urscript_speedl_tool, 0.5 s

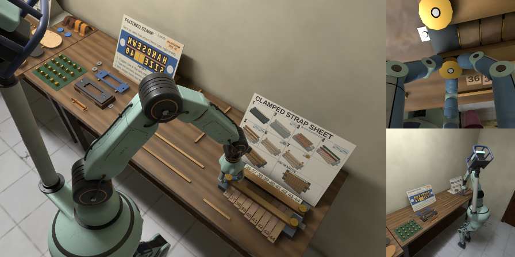R 146 1069 583, 1 100 -1, 16 -1 -99, 22, tips 0 -19 145, 17 8 146, -16 11 145. Base. Camera 1954, 0 79 61, 100 0 0

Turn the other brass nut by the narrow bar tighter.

speedl(in_tool([0.001, 0.000, 0.000, 0.02, 0.00, 0.22]), a=5)
rq_move(241)
set_thumb([0.000, 0.000, 0.000])
set_index([-0.005, 0.003, -0.002])
set_middle([-0.003, -0.005, 0.000])
set_base([0.000, 0.000, 0.000])
